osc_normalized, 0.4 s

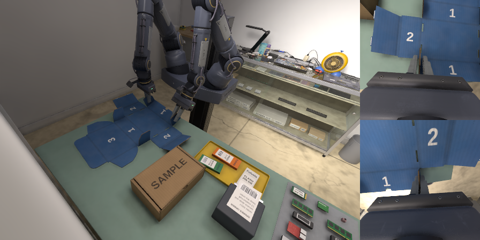R 383 -101 869, -15 2 -99, -13 -99 0, 2. L 417 118 875, 52 -10 -85, -14 -99 3, 14. Base. Camera 959 497 1405, -66 -42 -63, -60 80 10

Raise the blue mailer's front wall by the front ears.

[0.074, -0.008, 0.016, 0.047, 0.379, 0.007, 1.00, 0.029, -0.015, 0.018, 0.011, -0.202, 0.016, 0.75, 0.000, 0.000, 0.000]
